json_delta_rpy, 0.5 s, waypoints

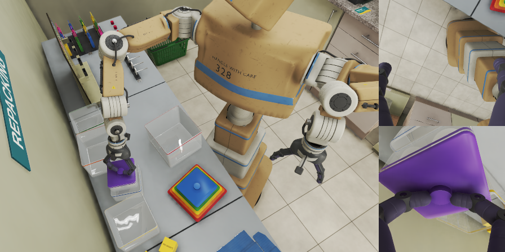R 553 -254 966, 33 9 -94, -25 97 1, 21, tips 0 -20 130, 0 17 131. L 300 298 1151, 0 0 -100, 0 -100 0, 126, tips 0 75 146, 0 -74 147. Base. Camera 756 227 1925, -45 -32 -83, -53 85 -4

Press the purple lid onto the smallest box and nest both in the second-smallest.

{"right": {"position": {"x": 1.4, "y": 0.0, "z": -31.7}, "rotation": {"roll": 0.1, "pitch": 0.0, "yaw": -0.4}, "grip": 0.05, "thumb": {"thumb_x": 0.0, "thumb_y": 23.0, "thumb_z": -16.2}, "index": {"index_x": 0.0, "index_y": -34.9, "index_z": -29.0}}, "left": {"position": {"x": 0.1, "y": 0.0, "z": -0.1}}, "base": {"forward": -0.1, "left": -0.2, "turn_left": -0.1}}
